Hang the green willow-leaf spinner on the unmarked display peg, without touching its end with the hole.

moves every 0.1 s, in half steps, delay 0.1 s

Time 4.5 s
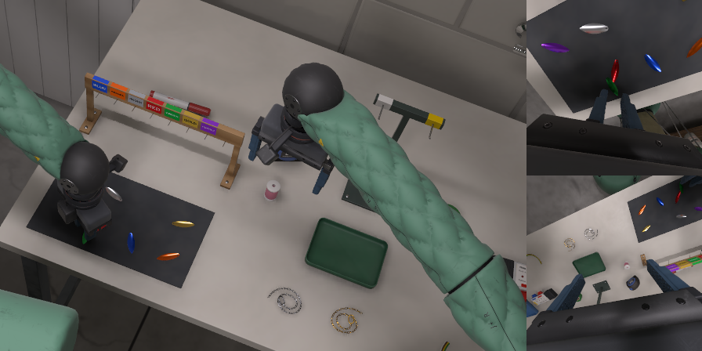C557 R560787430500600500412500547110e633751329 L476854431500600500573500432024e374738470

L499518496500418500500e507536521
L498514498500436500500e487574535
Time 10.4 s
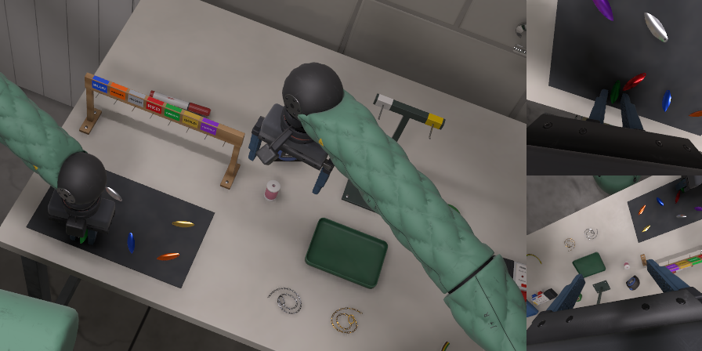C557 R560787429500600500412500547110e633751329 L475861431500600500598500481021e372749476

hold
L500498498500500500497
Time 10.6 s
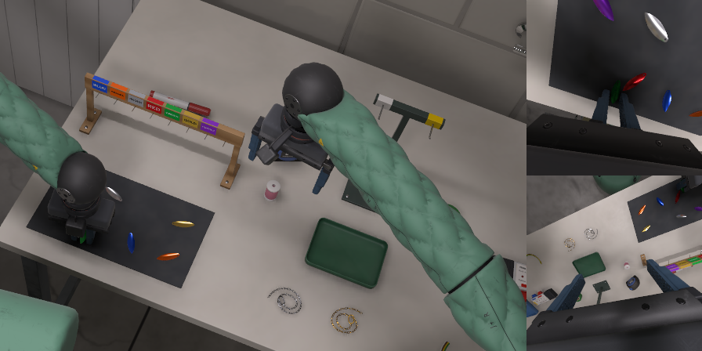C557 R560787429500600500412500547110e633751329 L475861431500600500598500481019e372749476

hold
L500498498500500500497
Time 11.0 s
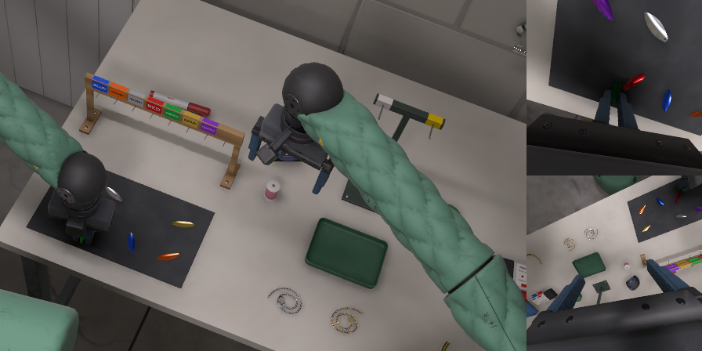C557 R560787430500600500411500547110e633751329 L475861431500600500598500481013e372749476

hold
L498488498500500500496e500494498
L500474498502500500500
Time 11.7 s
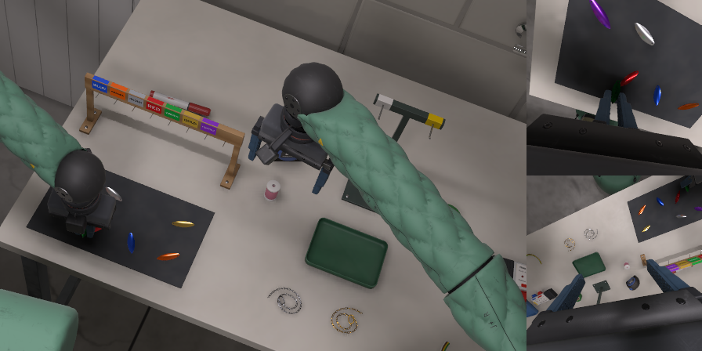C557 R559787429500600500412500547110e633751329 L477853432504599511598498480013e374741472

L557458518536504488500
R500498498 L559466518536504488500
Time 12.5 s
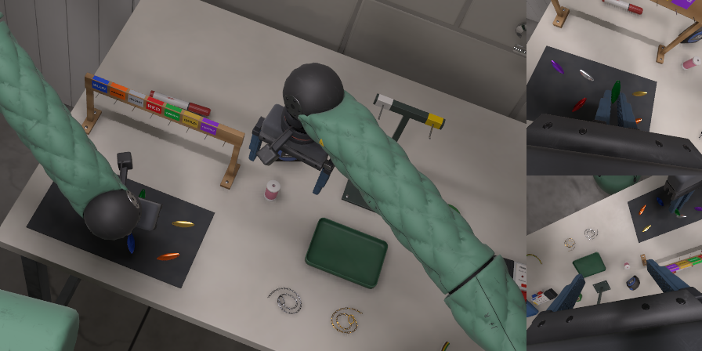C557 R560787429500600500411500547110e633751329 L502840440521579557596495472013e405724465

L561482528539502490500e597498487
L559484528539502490500e597502485
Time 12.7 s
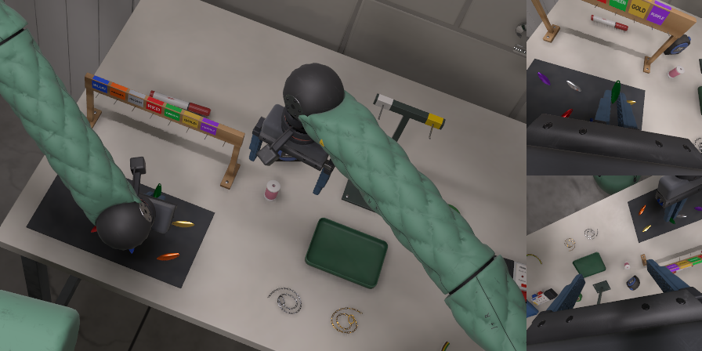C557 R560787429500600500412500547110e633751329 L512838444525567570595495470013e421722463

L560486530537502490500e593506484
L559486534537502490500e590508483
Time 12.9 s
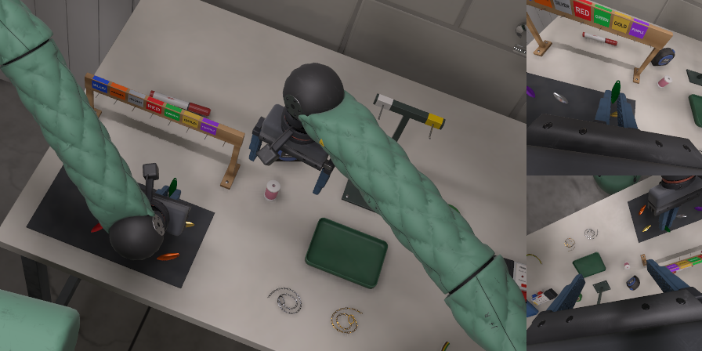C557 R560787429500600500411500547110e633751329 L518837447528556578595496468013e430722460

L555490537539502490500e590512483
L551492538537502490500e586518483
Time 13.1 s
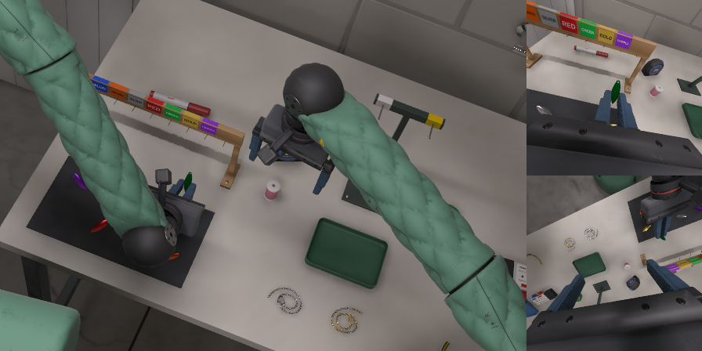C557 R560787429500600500412500547110e633751329 L525835452531543585594497467013e440722458

L541494538533502491500e571520489
L530496536529502494500e559522491
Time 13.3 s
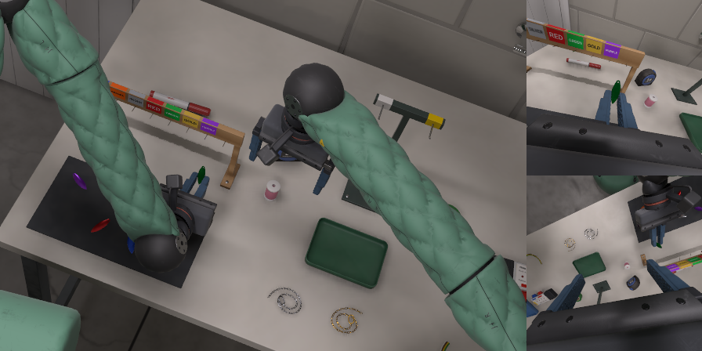C557 R560787429500600500412500547110e633751329 L530835455532534589594498467013e444723457

L518496527522500495500e542518495
L513496522514500497500e530516498
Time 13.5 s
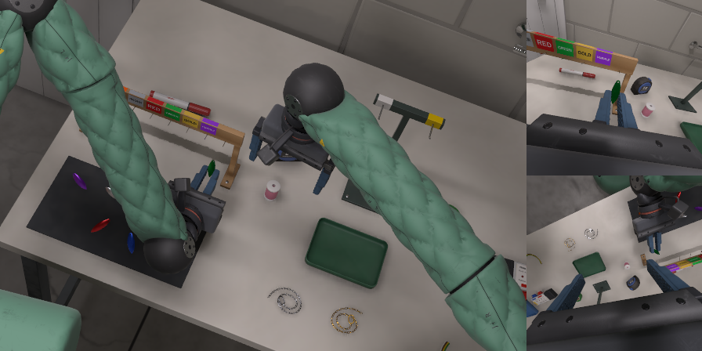C557 R560787429500600500412500547110e632751329 L534835460534521592594500466013e453725455

L505500515508500498500e517514502
L502500510e508512507
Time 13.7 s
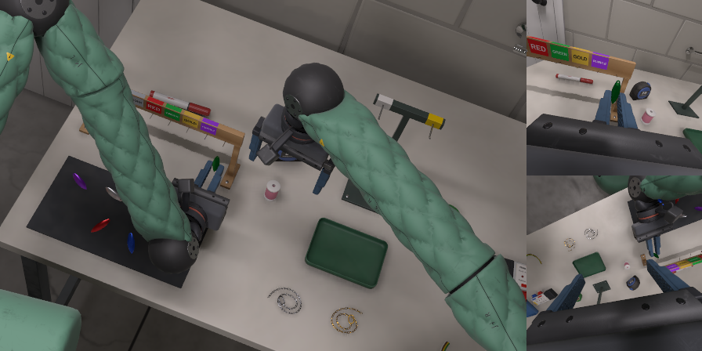C557 R560787429500600500411500547110e632751329 L536835462534516593594500466013e454726454

Le503510505
L498498502
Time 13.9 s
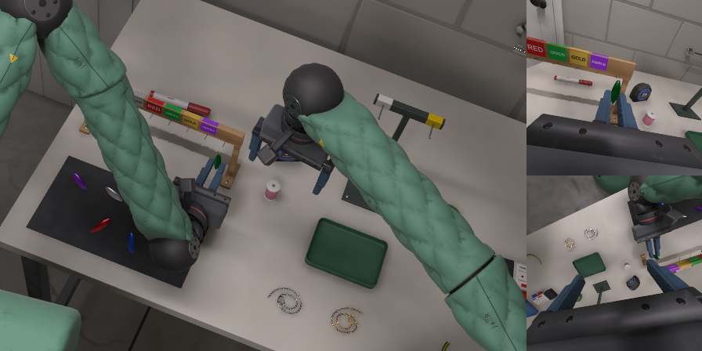C557 R560787429500600500412500547110e632751329 L536835463534516593594500466013e454726455

hold
hold
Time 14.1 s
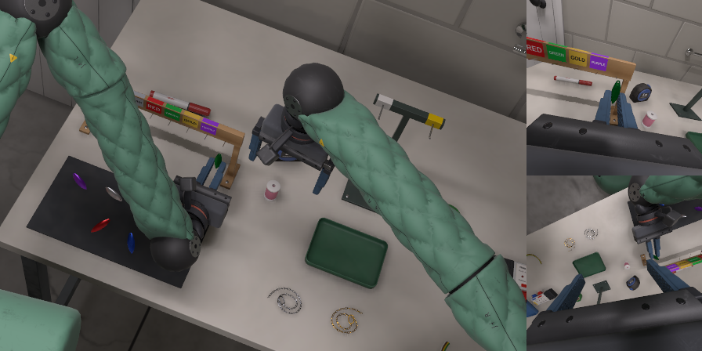C557 R560787429500600500412500547110e632751329 L536835463534516593594500466013e454726455

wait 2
L496498499
hold
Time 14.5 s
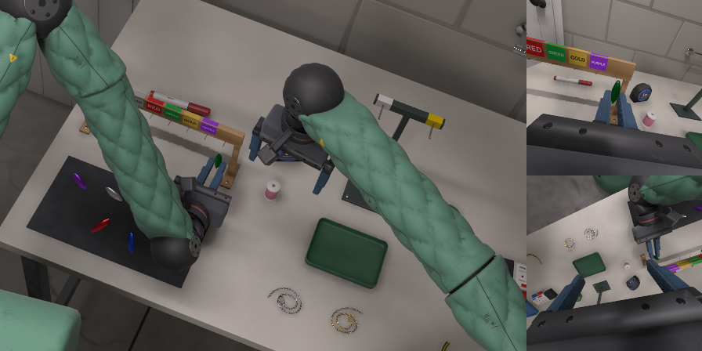C557 R560787429500600500412500547110e632751329 L536835463534516593594500466013e454726455

hold
hold
L499498506
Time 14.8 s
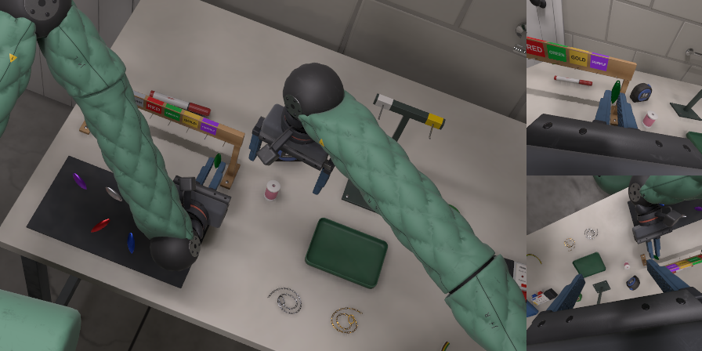C557 R560787429500600500411500547110e632751329 L536835463534516593594500466013e454726455

L501500516
L502502518
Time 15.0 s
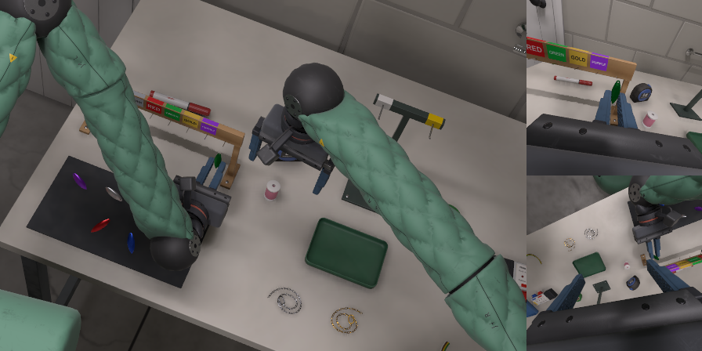C557 R560787429500600500411500547110e632751329 L536835464534516593594500466013e453726455

L501502514
L500500510
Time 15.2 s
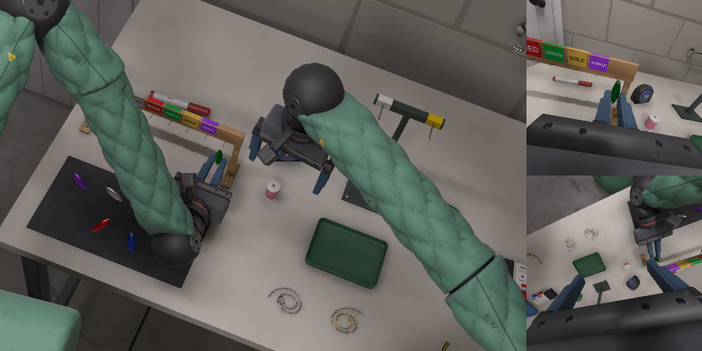C557 R560787429500600500412500547110e632751329 L537836466534516593594501466013e453727456

Le505506503
L498496500
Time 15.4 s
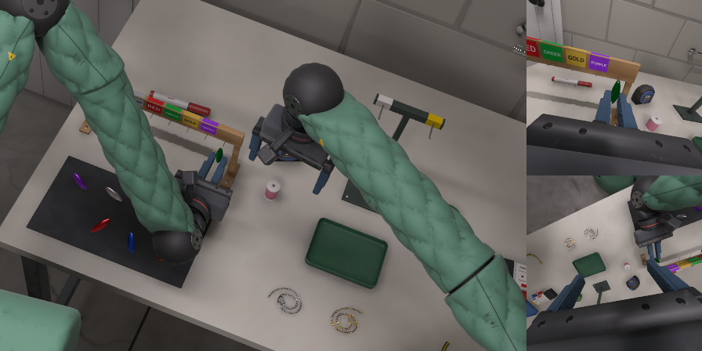C557 R560787429500600500411500547110e633751329 L537836467534516593594501466013e453727456

hold
L498498500
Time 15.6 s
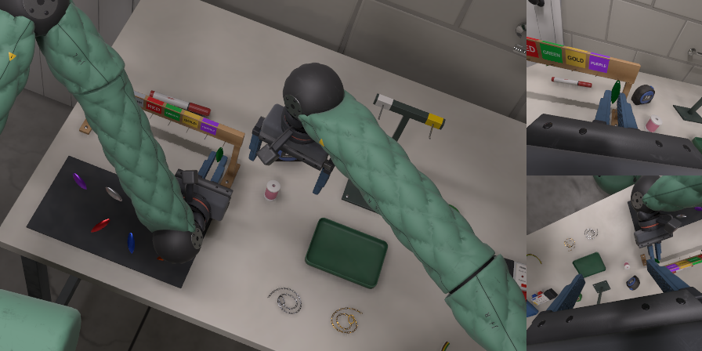C557 R560787429500600500411500547110e633751329 L537836467534516593594500466013e453727456

hold
hold
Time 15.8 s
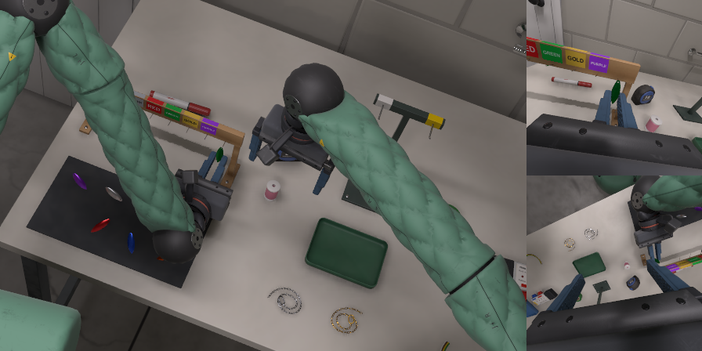C557 R560787429500600500412500547110e633751329 L537836467534516593594500466013e453727456

hold
L500498500
L500498502
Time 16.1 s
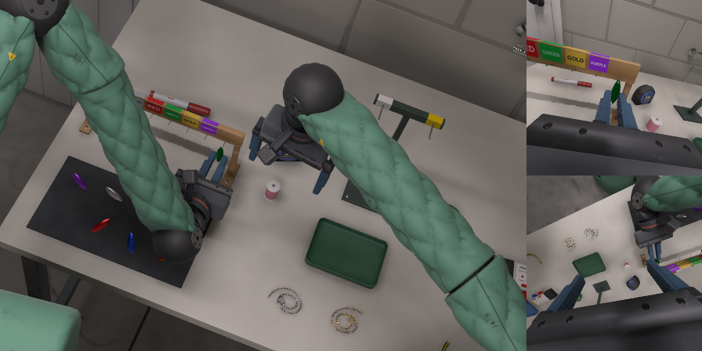C557 R560787429500600500411500547110e633751329 L537836468534516593594500466013e453727456

L501498504
hold
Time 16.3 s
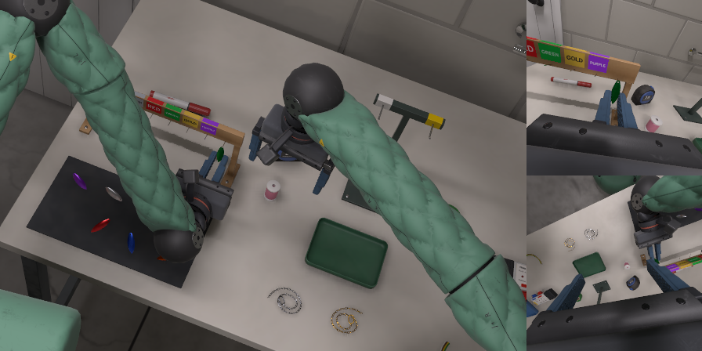C557 R560787429500600500411500547110e633751329 L537836468534516593594501466013e453727456

L498498502
L498498502
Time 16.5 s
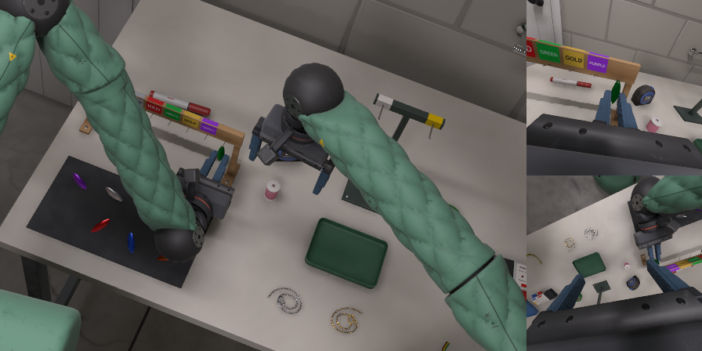C557 R560787429500600500412500547110e633751329 L538836468534516593594500466013e453727456

L498498502
L498498502
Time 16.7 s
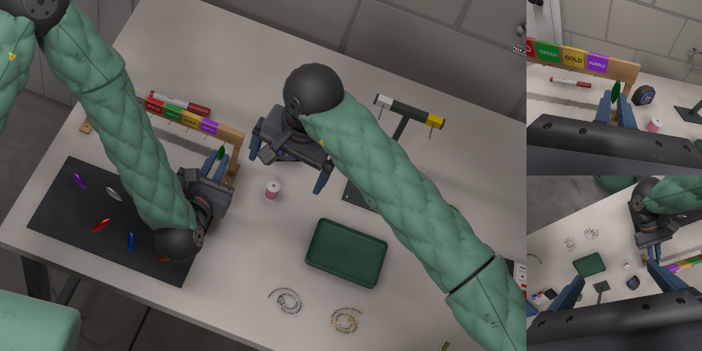C557 R560787429500600500412500547110e633751329 L538836469534516593594500466013e453727456

hold
hold
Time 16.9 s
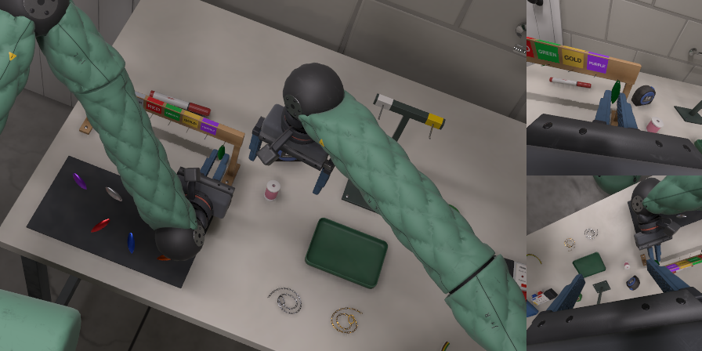C557 R560787429500600500411500547110e633751329 L538837469534516593594500466013e453728457

hold
L499498504
L500498508
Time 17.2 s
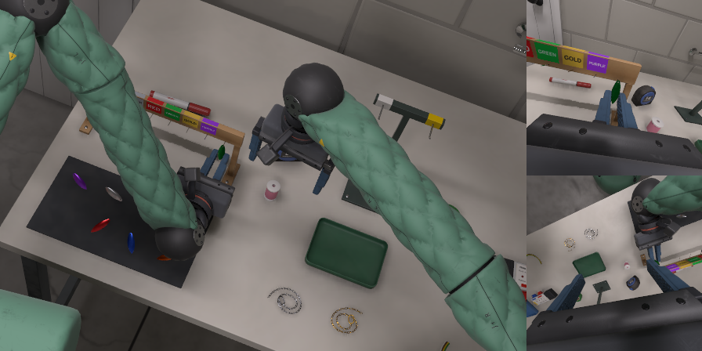C557 R560787429500600500411500547110e633751329 L538837469534516593594501466013e453728457

L500498508
L502500508e507506503
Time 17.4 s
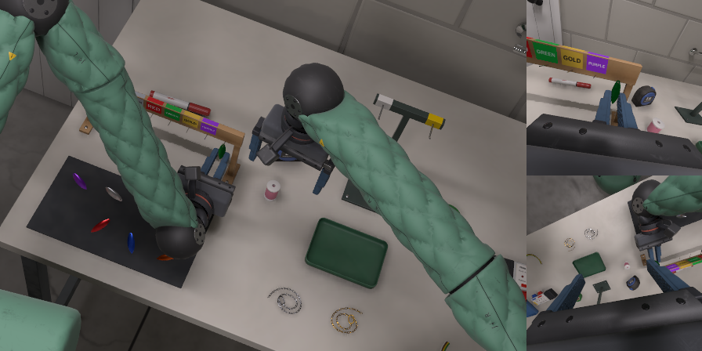C557 R560787429500600500412500547110e633751329 L538837470534516593594501466013e453728457

hold
hold
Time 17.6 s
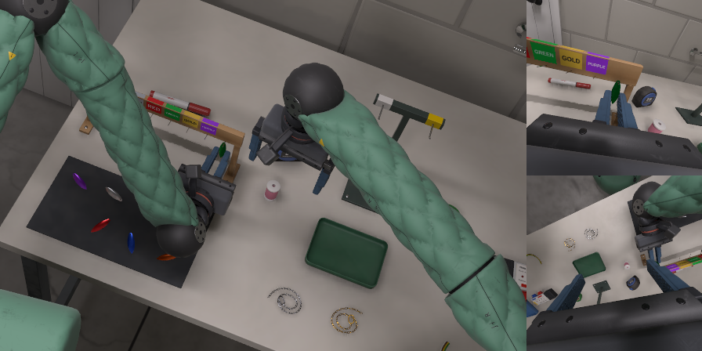C557 R560787429500600500411500547110e633751329 L539837471534516593594500466013e453728457

hold
hold
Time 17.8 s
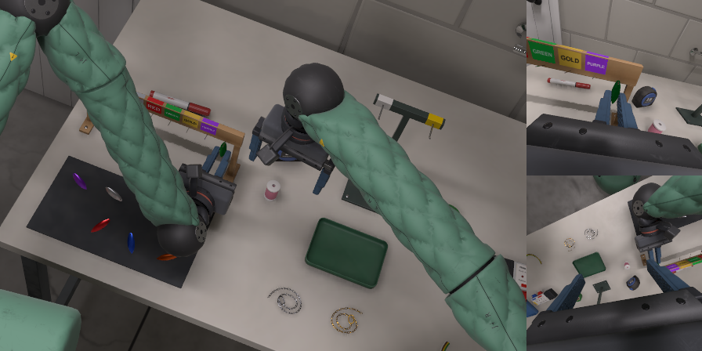C557 R560787429500600500411500547110e633751329 L539837471534516593594500466013e453728457

L498496498500500500513
hold
hold
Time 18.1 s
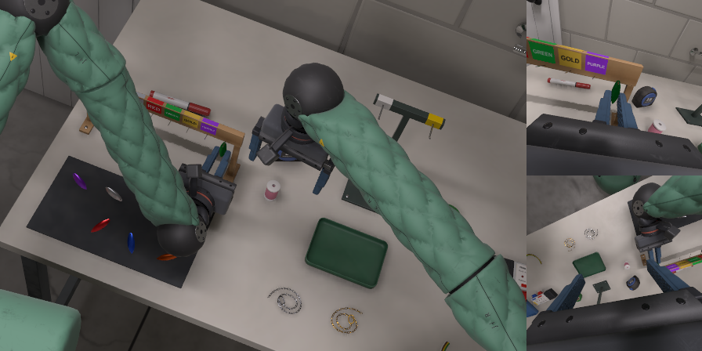C557 R560787429500600500411500547110e633751329 L539837471534516593594501466025e453728457

hold
L494496493
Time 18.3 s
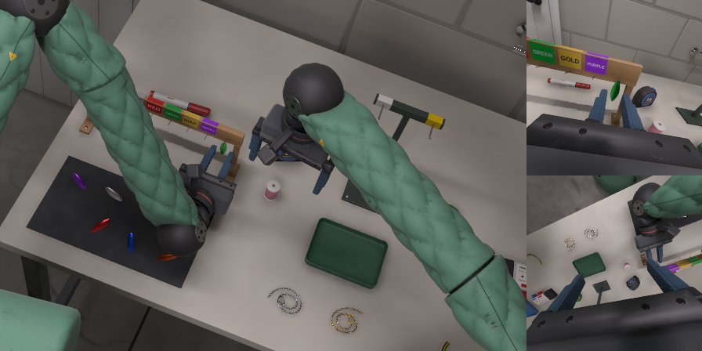C557 R560787429500600500411500547110e633751329 L539837471534516593594501466026e453728457

L489494480
L483490459e509500496
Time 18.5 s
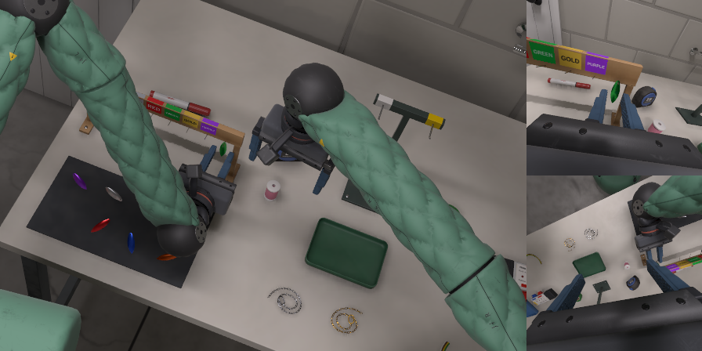C557 R560787429500600500412500547110e633751329 L538837471534516593594501466026e453728457

L474486434e516496488
L469484421e519494486
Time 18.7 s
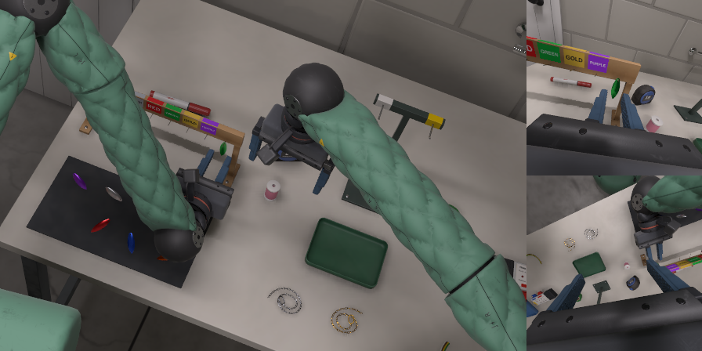C557 R560787429500600500412500547110e633751329 L536836465534516593594500466026e454726455

L469484421e521496485
L477488442e519500492
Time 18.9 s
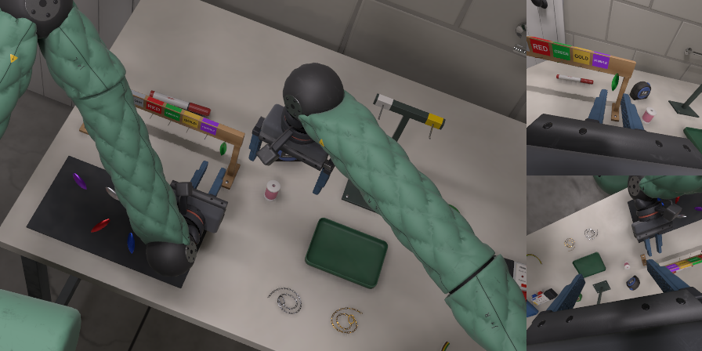C557 R560787429500600500411500547110e633751329 L534835458534516593594501465026e455725454

L489494476e510506500
Le505508503
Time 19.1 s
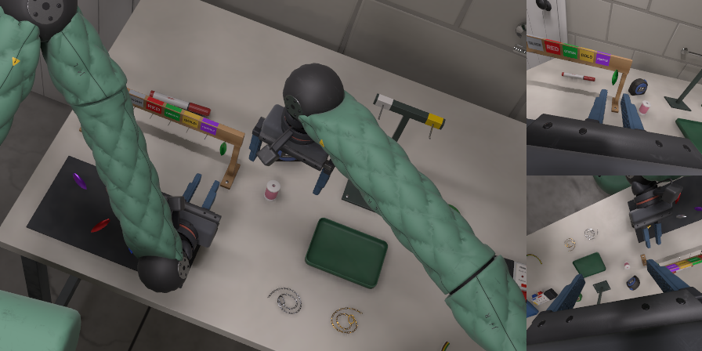C557 R560787429500600500411500547110e633751329 L531833450534516593594501466026e457724452

hold
hold
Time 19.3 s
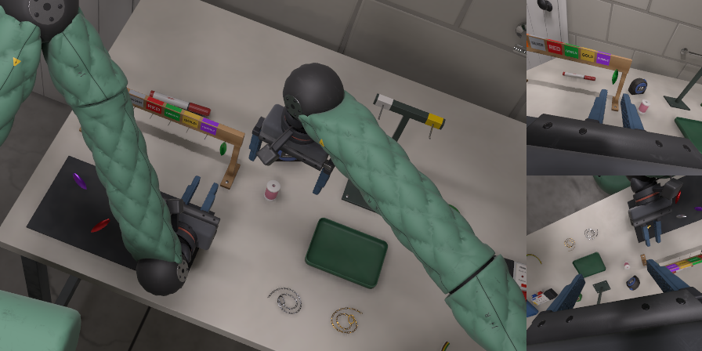C557 R560787429500600500411500547110e632751329 L531833450534516593594501466026e457725452

hold
hold
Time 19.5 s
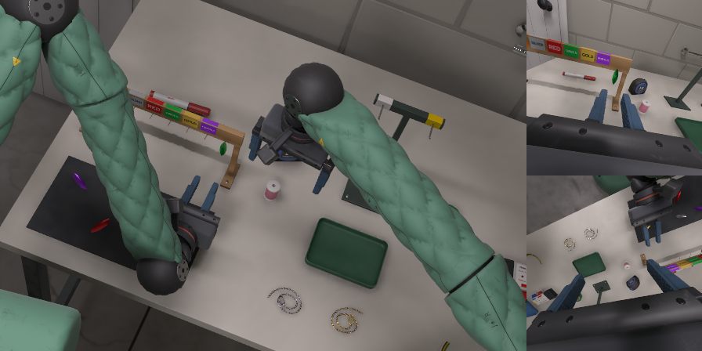C557 R560787429500600500411500547110e632751329 L531833451534516593594501466026e457724452

hold
hold
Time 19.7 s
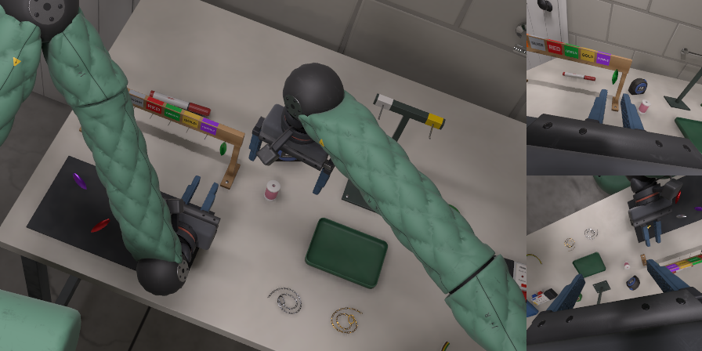C557 R560787429500600500411500547110e632751329 L531833450534516593594501466026e457724452

hold
hold
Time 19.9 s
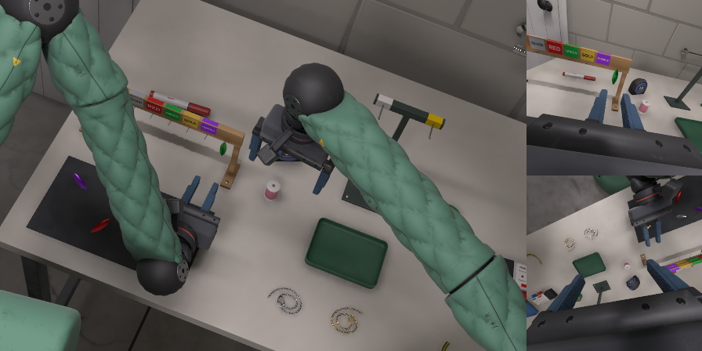C557 R560787429500600500412500547110e632751329 L531833450534516593594501466026e457724452

hold
hold
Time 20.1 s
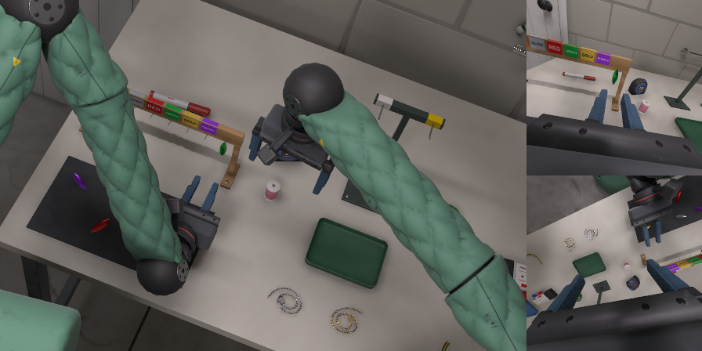C557 R560787429500600500412500547110e632751329 L531833450534516593594501466026e457724452

hold
hold
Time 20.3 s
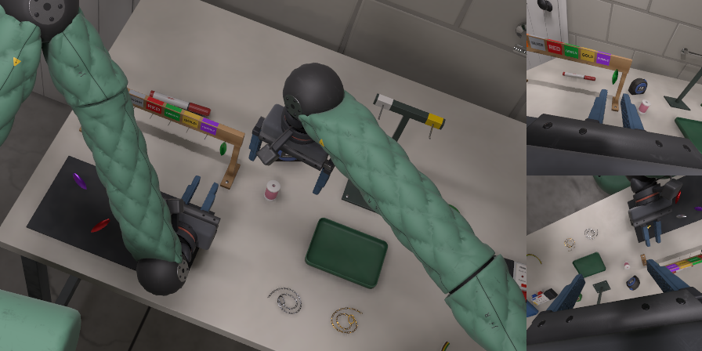C557 R560787429500600500411500547110e632751329 L531833450534516593594501466026e457724452

done
